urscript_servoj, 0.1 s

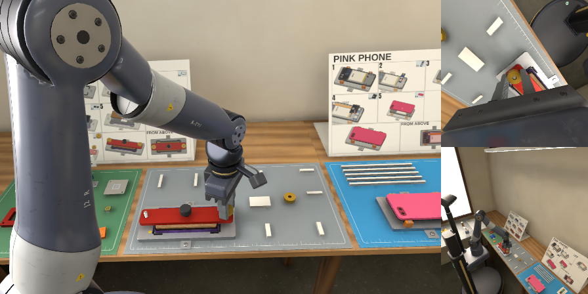R joints 52 27 104 0 50 73, 287 -294 50, 0 0 -100, -82 58 0, 27. Torso joints 422. Base. Camera -196 -207 596, 79 -13 -60, -20 -98 -4
servoj([0.9136, 0.4629, 1.8142, -0.0005, 0.8671, 1.2733])
rq_move(192)
set_torso([0.422])
set_base([0.000, 0.000, 0.0000])

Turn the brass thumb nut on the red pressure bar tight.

servoj([0.9120, 0.4641, 1.8137, -0.0058, 0.8691, 1.7681])
rq_move(204)
